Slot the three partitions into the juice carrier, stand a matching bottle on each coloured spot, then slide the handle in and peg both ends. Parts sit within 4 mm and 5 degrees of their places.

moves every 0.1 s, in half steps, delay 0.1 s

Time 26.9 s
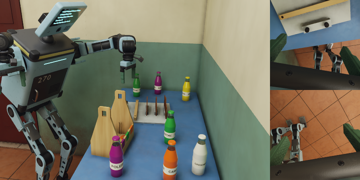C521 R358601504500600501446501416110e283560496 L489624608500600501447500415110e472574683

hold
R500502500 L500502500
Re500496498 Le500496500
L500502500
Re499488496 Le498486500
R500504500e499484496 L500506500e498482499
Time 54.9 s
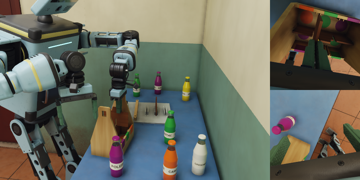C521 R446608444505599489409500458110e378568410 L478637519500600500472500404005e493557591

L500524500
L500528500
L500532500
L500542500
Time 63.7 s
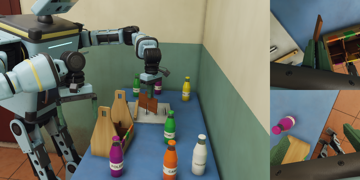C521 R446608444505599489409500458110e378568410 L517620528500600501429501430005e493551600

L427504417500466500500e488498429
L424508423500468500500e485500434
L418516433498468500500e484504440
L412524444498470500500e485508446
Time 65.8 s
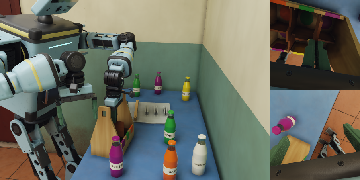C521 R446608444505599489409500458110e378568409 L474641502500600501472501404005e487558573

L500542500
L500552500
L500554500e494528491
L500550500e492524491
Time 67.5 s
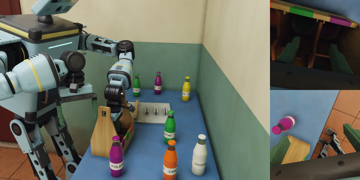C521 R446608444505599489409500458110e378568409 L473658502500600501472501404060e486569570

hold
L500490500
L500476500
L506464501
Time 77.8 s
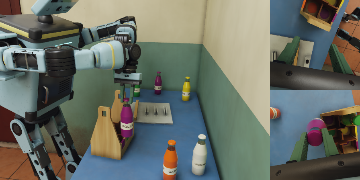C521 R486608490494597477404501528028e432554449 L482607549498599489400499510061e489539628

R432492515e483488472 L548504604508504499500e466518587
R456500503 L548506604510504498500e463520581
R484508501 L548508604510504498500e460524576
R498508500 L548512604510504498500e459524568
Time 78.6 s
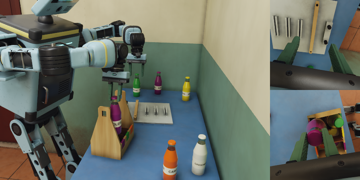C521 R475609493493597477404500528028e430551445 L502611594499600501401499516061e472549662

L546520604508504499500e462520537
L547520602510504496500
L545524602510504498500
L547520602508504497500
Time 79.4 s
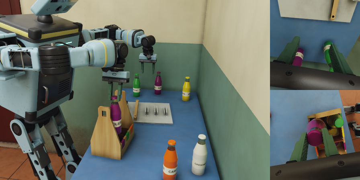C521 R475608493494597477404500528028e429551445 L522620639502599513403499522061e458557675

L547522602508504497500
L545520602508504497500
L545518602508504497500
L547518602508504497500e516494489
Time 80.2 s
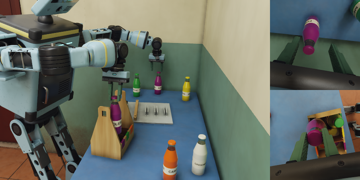C521 R475608493494597477404500528028e430551445 L542628684505597522404498528061e463558671

L524506545
L513502520502500498500
hold
hold
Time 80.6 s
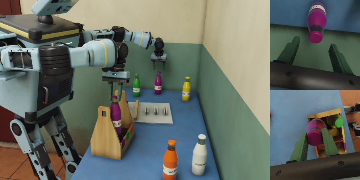C521 R475609493493597477404500528028e429551445 L546630693506597524404499529061e469559666

hold
R500510500 L500520500
R500526500 L500538500
R498544500 L500540500
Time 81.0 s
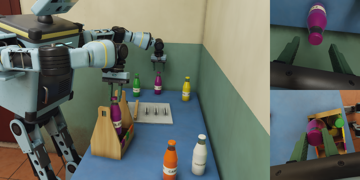C521 R475610493494597477404500528028e430552445 L546632693506597524404499528061e469559666

R500554500 L502530500
R498568500 L500518502
R500574500
R500568500
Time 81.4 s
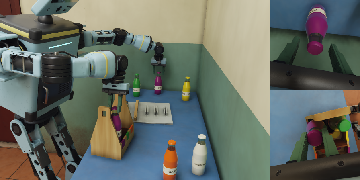C521 R474624493494597477404500528028e430558445 L547638693506597524404499528061e471562664

R500554500
R498536502
R498522502
R500508502
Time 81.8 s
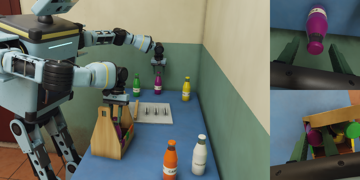C521 R474635493494597477404500528028e430565446 L547638693506597524404499529061e471562664

R500500500
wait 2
R500502498500500500531 L500500500500500500460
L500500500500500500460
L500500500500500500460
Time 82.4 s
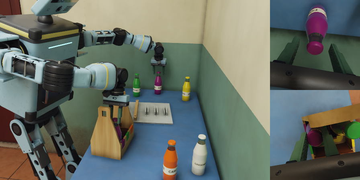C521 R474636493494597477404500528031e430566446 L547638693506597524404499529055e471562664

R500500500 L500500498500500500460
hold
hold
R500492500 L500492500
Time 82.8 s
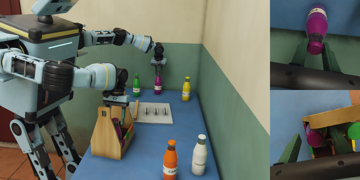C521 R474636493494597477404500528059e430566446 L546638693506597525404499528029e471562664

R500478500 L500480498
R504454499502504500500 L495470483
R510432500508512499500 L482466454e470472527
R523424494513520496500 L474464427e463474533
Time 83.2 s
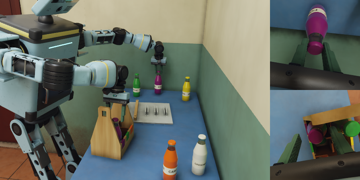C521 R475631493493597477404500529059e430564445 L546635691506597524404499528029e469561666

R544428485517526493500 L466464408
R559444474519528491500 L463470399
R567458466518530489500 L460470395498502500500
R571472462518530489500 L458472395
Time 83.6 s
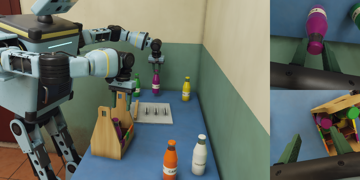C521 R484616490495599490411500545059e429558443 L539629673506597525404499529029e462557672

R568482458518528489500 L459472397500504500500
R566490457516528487500 L457474398500506500500
R565494453516530485500 L456474396
R565498451513530484500 L453476398498504500500
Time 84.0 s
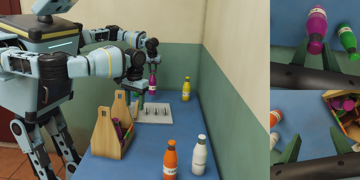C521 R499612482502600504423499564059e429558443 L530623651507597525405499532029e459557674

R565500451513528484500 L453476398498506500500e514484489
R565504451513528482500 L449478399500506500500
R562508447511530482500 L449476401500506500500
R562512445509530482500 L445478402500506502500
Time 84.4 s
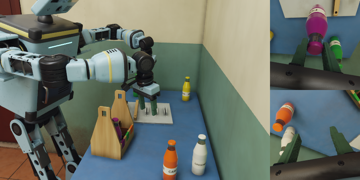C521 R513612471516598513439499579059e429561444 L520619629509597524406500535029e462555671

R564516445509530480500 L443478404500506502500
R564526445509530480500 L442478404500506500500e537472464
R560540445509528480500 L440478407500506500500e541468453
R551550455507526481500 L438478407500508500500e543468444
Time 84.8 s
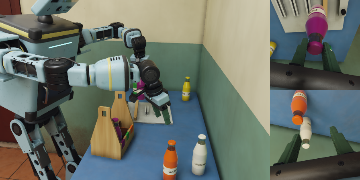C521 R527616459532594515459500591059e432564448 L508614608509597524408499539029e469551665

R536556470503522483500 L436478407500508502500
R519550483502516488500 L434478410498506502500
R509536492501510492500 L430478410498506500500
R504520497499506496500 L427478413500506500500e541466416
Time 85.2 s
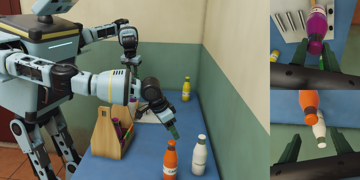C521 R535627452544589513474499597059e434571453 L494610589510597523410499544029e479544652

L425478415500506500500e535460407
L425480417500506500500e530464402
L423478417500506500500e525466396
L420482420500506502500e521472393
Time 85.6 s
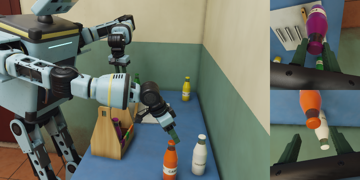C521 R536628452547588511476500597059e434572453 L478606571512597523412500548029e487537632

L418480422e510470387
L419480424500504500500e499468385
L416482423e492474382
L429486425498502500500e486482393
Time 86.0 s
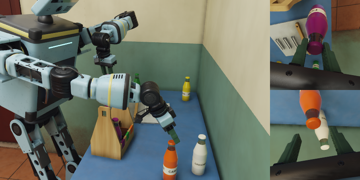C521 R536629452546588511476500597059e434572453 L461602554512597523414499551029e489531608

L453494435e486492415
R500500500 L492504442e491502445
L536514449e502516473
L572518458e508522497
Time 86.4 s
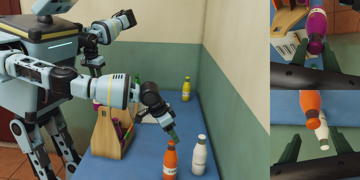C521 R535630452546588511476500597059e433573453 L451602540513597522414499552029e487529589

L589524465e511528506
L577522475e510524509
L545520489e505516503
L513514496e504510499
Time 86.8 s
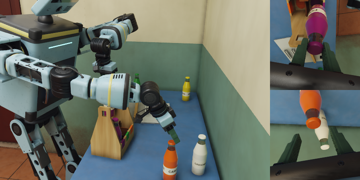C521 R536629452546588511476500597059e433572453 L467607532513597522414500551029e489534589

L502504500e500502498
hold
hold
hold
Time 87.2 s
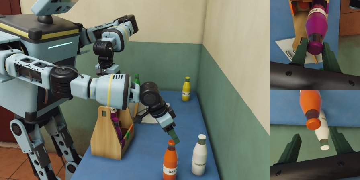C521 R536629452547588511476500597059e433572453 L469609531513597522414500552029e489535589

hold
R500518500 L500510500500500502500
R500538500 L500526500
R500544500502500500500 L500544500
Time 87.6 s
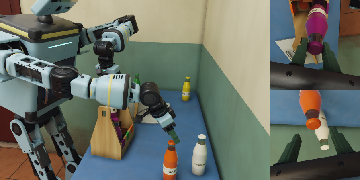C521 R536630452546588511476500597059e434573454 L469610531512597522414499552029e489536589

R502530500 L500554500
R498518500 L498568500
L498574500e504540485
L500566500e502534486
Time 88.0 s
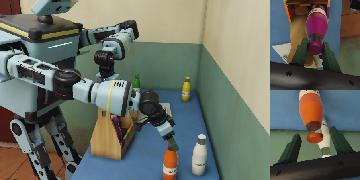C521 R536638452546588512476499597059e435576457 L469622531512597522414499552029e491544587

L500552500e502528489
R500500500 L498536500e503522495
L498520500e501514496
L500506500e500504498
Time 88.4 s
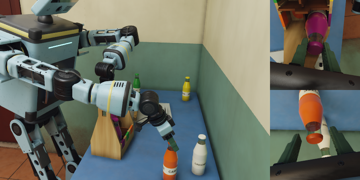C521 R536638452546588512476499597059e434577457 L469635532512597522414499552029e491551584

L500500500
hold
hold
R500500500500500500460 L500502500500500500531
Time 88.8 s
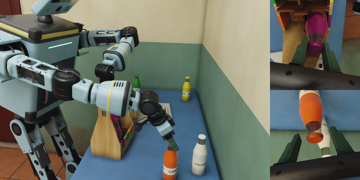C521 R536638452547588512476499597059e434576457 L469636532512597522414499552029e491552584

R500500500500500500460
R500500500500500500460
R500500500500500500460
hold
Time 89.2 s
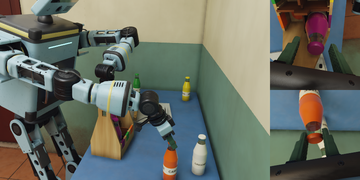C521 R536638452547588512476499597029e434576457 L469636532512597522414499552060e491552584

hold
R500496500 L500496500
R500486500 L500484500
R499474504 L502466500
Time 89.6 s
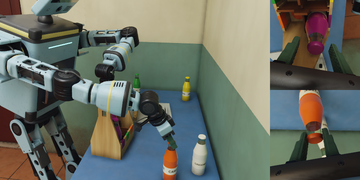C521 R535638452546588512476499597029e434577456 L469636532512597522414499552060e491552584

R489466520500494498500 L504440497496492503500
R474468541500486498500 L506422497493484505500e499454531
R460470561500478500500 L519410495489478506500
R448464580500472500500 L535404490487474506500
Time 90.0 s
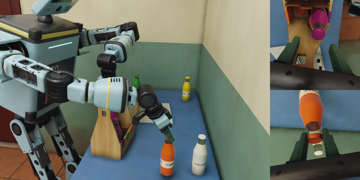C521 R532632458546588515470500595029e430575448 L470622531508598519411499545060e491545588

R444466588500468500500 L552408493487472506500
R446464588502464500500 L567416499485470505500
R446462588502462500500 L579426509485468505500e498476559
R448464588500464500500 L586438518484466503500
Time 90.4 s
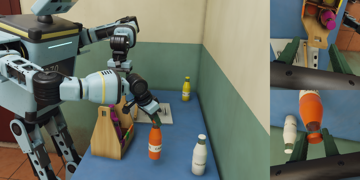C521 R520625476541588526448499585029e424573438 L483603530501600509403499524060e491538599

R448464588500464498500 L590448528482466501500
R447466586502462500500e499486494 L589460538482466501500
R447464584502462500500e504484497 L591472546482466501500
R447464584500464498500 L587480550482466499500
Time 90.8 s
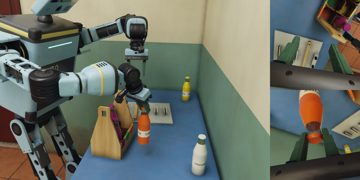C521 R508618494532588536426499568029e422570436 L502592536499600495400499499060e490536614

R445464586500464498500 L584486555483466497500e490508564
R444462588500464500500 L583492557483466495500e486506563
R443464586502466500500 L579498562483466495500
R443466586502468500500 L578502566483466495500
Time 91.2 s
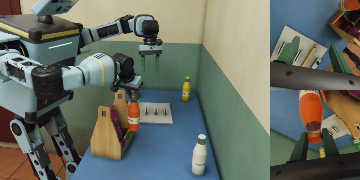C521 R495611513522588543411500546029e424568438 L521590548504598482404499473060e489538628

R449474573500472500500 L574508567485466492500
R458478562500478500500 L572510567484466490500
R474492537500488500500 L568512570484466490500e480520552
R490506514 L566512570484466490500e478514548
